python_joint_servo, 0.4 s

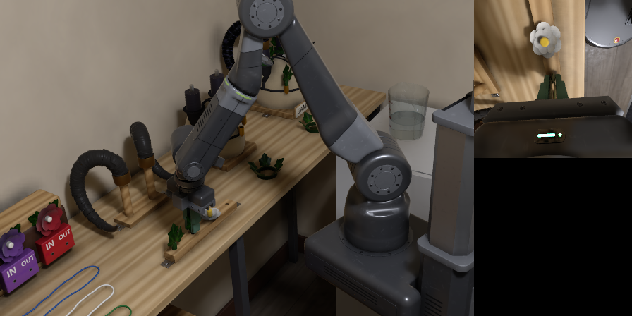R joints -53 38 106 -8 32 -41, 374 289 906, 10 2 -99, -98 -19 -11, 10. Torso joints 492. Base. Camera -695 945 1796, 69 -52 -50, -64 -77 -8
arm.servo_j([-0.934, 0.656, 1.858, -0.137, 0.554, -0.711])
arm.gripper.move(0.010)
torso.move(0.492)
base.move(0.000, 0.000, 0.000)

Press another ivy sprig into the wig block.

arm.servo_j([-0.933, 0.626, 1.851, -0.130, 0.590, -0.721])
arm.gripper.move(0.008)
